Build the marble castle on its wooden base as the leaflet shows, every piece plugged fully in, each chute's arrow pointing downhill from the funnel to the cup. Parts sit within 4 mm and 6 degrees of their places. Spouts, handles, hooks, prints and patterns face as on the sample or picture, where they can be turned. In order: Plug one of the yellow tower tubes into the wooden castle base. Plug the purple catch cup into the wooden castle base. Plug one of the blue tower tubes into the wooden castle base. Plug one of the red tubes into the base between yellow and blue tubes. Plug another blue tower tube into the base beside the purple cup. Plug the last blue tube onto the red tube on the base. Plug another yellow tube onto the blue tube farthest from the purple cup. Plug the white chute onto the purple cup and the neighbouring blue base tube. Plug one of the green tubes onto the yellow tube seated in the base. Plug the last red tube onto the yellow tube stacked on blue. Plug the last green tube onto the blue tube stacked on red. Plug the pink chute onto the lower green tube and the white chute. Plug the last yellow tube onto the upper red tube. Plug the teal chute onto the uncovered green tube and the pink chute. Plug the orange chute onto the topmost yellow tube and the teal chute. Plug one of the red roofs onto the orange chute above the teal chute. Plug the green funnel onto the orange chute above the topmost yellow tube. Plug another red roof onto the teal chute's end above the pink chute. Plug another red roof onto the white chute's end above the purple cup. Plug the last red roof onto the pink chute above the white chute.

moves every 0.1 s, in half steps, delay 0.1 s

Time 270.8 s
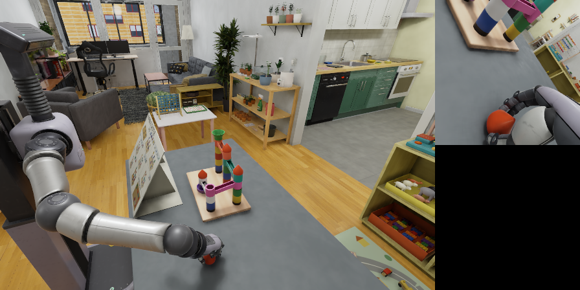C530 R489651346500600500579500562031t512517604i520559605m505560605r492535549e400593338

R500438525r500501499
R500418551
R500410576
R500412593
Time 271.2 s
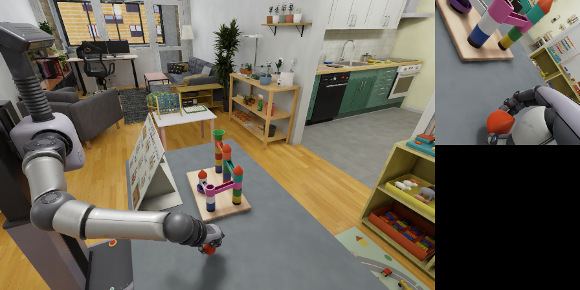C530 R489642351500600500579500562031t512517604i520559605m505560605r492536547e399591337

R501418604e504490506
R502422608e513494513
R501426610e520496515
R501426610e525492521
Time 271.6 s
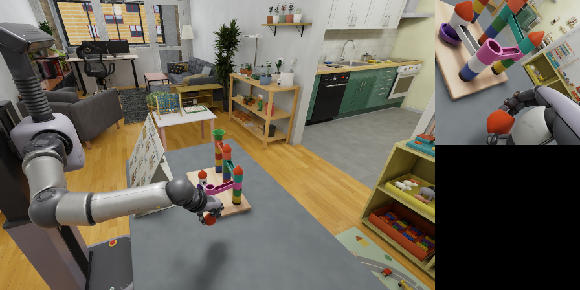C530 R489629367500600500579501562030t512517604i520559605m505560605r492536547e399589337

R500430612e532492525
R500430612
R500442606
R499456590
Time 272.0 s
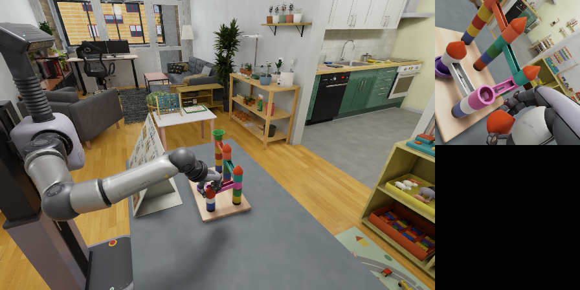C530 R489617385500600500579500562030t512517604i520559605m505560605r492536547e403587341

R499474567
hold
R499494516
hold
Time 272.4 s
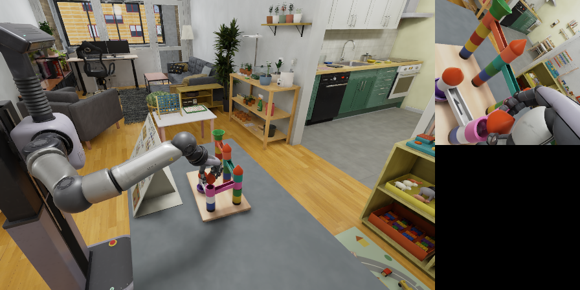C530 R489613395500600500579500562030t512517604i520559605m505560605r492536547e408586346

hold
hold
R497510501505500504500
R496520499508500507500
R496530499508500507500
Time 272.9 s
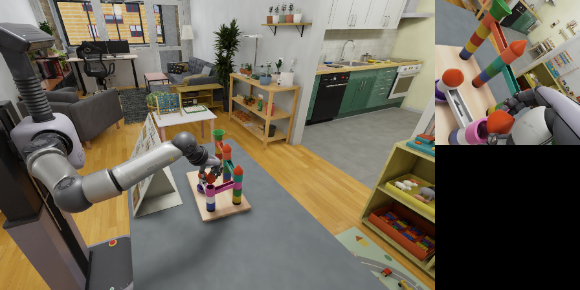C530 R489614395499600501579500562030t512517604i520559605m505560605r492536547e408586346

R498530499
R497528501
R499524502
R497522501
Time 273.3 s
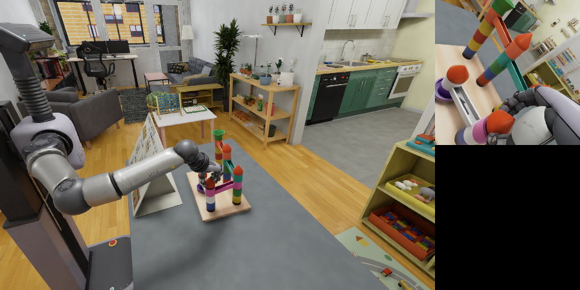C530 R488619395496600504579501562030t512517604i520559605m505560605r492536547e407587345

R497524501
R497530501
R499532502
R499526502t504525492
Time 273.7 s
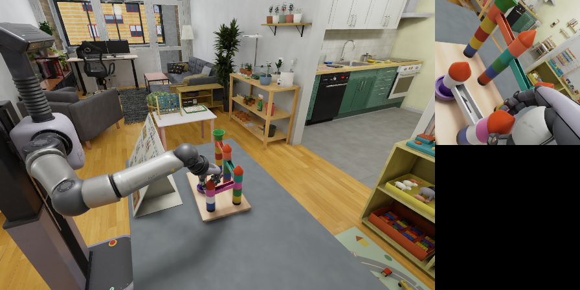C530 R488621395497600504579500562030t512517604i520559605m505560605r492536547e407588345

hold
hold
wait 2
R499514502t501513498i499494499m500494499
R499506502t499500500i500499500m500499500
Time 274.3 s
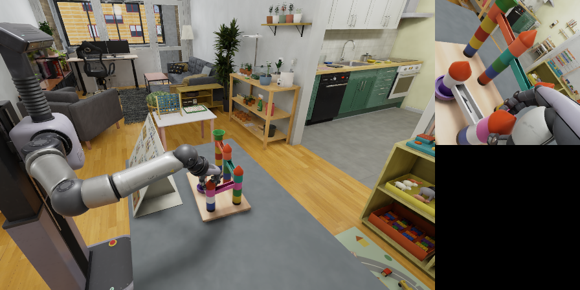C530 R488622395498600505579499562030t512517604i520559605m505560604r492536547e407588345

R499502502t500498500i500501500m500501500
R500498500t500498500i500503500m500503500
R497490501t500497500i500504500m500504500
R497482501t500494500i500509500m500508500r500499502
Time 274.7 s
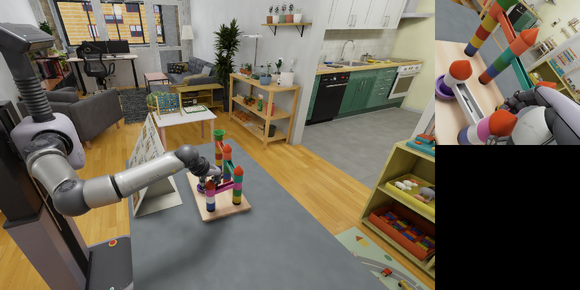C530 R488622395496600504579501562036t512514604i520561605m505563605r492536547e407588345

R496460501t501486500i500516500m500515500r500499504
R489438494501498498500t501486500i500516500m500515500r500498505e497492495
R465426471504496493500r500499505
R438432447506494489500r500499504
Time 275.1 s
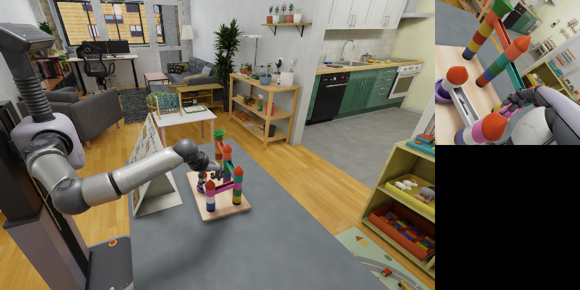C530 R488616395497600504578500562065t512500604i520578606m505578605r492534552e407587345

R412452424509492486500
R397472412510490482500
R390492408510490482500r500500501
R390502408510488482500
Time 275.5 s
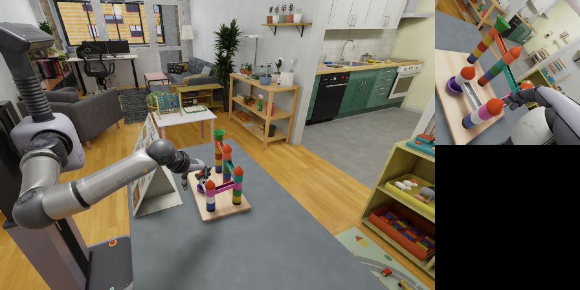C530 R475608382505599509575490565070t513498604i520580605m505580605r492534555e394586334

R390508408512488483500
R390510408512488483500e350498464
R390510406514490484500
R393510409512490483500
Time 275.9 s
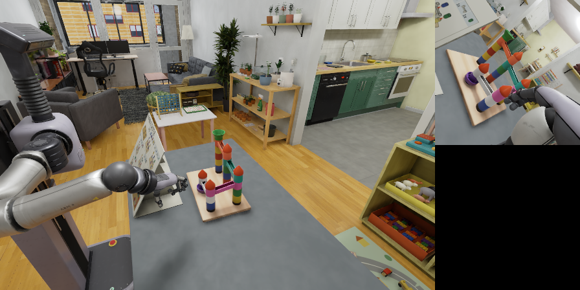C530 R455610365515597517568477569070t513498604i520580605m505580605r492534556e364586323

R407508420511492485500
R425508435510492489500
R453506459
hold
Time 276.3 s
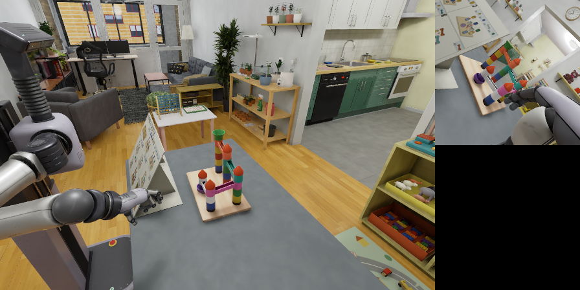C530 R443611354521595524564468570070t513498604i520580605m505580605r492534556e350589322

R493500496
hold
hold
hold
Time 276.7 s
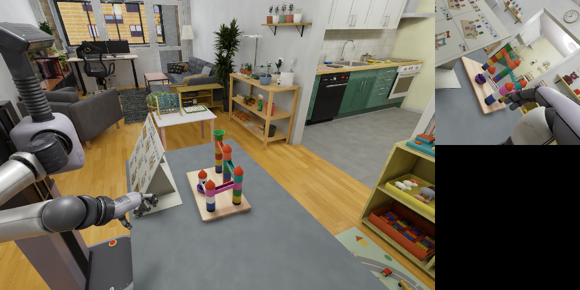C530 R441611352521595525563467570070t513498604i520580605m505580605r492534556e347590323

hold
hold
hold
hold
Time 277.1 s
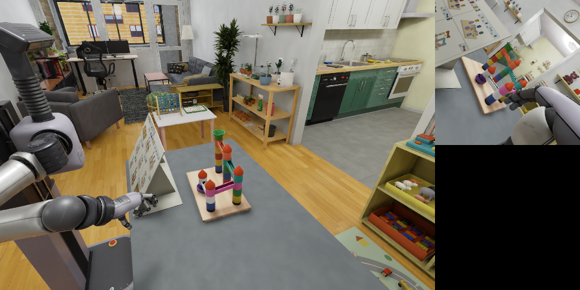C530 R441611352521595524563468570070t513498604i520580605m505580605r492534556e347590323

hold
hold
hold
hold
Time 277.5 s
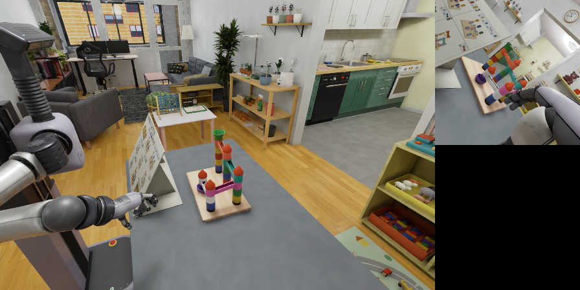C530 R441611352521595524563468570070t513498604i520580605m505580605r492534556e347590323

done
